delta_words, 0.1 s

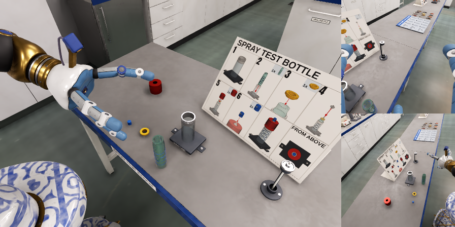R -91 265 274, 88 38 -28, -43 41 -80, 142, tips 0 -82 147, 71 41 147, -71 41 147. Base. Camera 593, -3 71 71, 100 4 0

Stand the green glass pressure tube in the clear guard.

R close 1t500506500i495497500m505497500
